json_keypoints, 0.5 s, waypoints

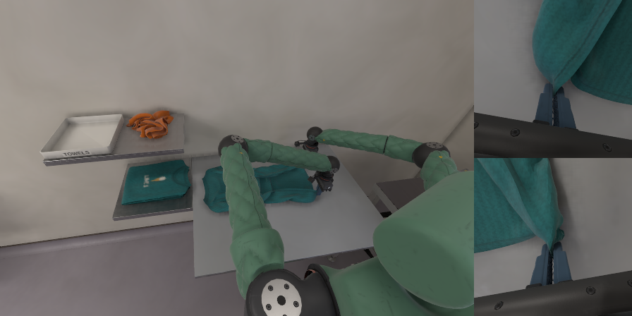R 910 -207 41, 0 0 -100, 100 0 0, 4. L 668 -190 40, 0 0 -100, 100 0 0, 4. Base. Camera -29 343 966, 73 -9 -67, -11 -99 2
{"right": {"points": [909.8, -207.0, 161.4, 898.0, -206.8, 41.4, 922.3, -206.7, 41.5]}, "left": {"points": [667.8, -189.8, 159.7, 679.8, -189.6, 39.7, 656.0, -189.7, 39.7]}, "base": [0.0, 0.0, 0.000]}

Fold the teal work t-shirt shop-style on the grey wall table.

{"right": {"points": [925.6, -214.1, 200.0, 914.6, -214.0, 79.9, 937.0, -213.9, 80.0]}, "left": {"points": [636.0, -204.1, 198.4, 646.4, -203.8, 78.4, 625.7, -203.9, 78.4]}}
